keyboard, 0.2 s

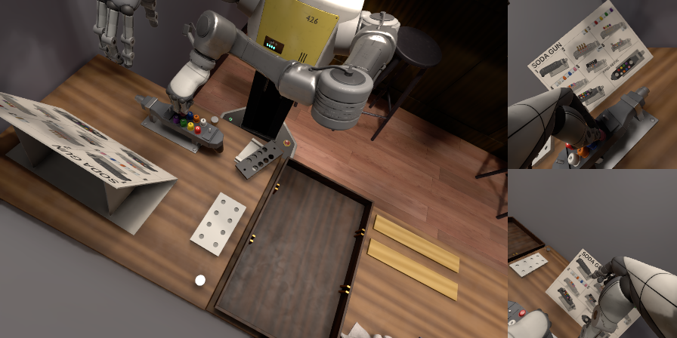R -151 392 450, 0 100 0, -35 0 -94, 104, tips 9 -10 133, 25 112 135, 7 113 135, -11 113 131. L -89 641 488, -1 100 0, 59 1 81, 0, tips 18 -44 134, 19 -56 135, 7 -47 75, -11 -45 66. Base. Camera 766, 17 89 42, 98 -19 0

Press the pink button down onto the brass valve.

L> d1 f4 thumb 0 -1 0
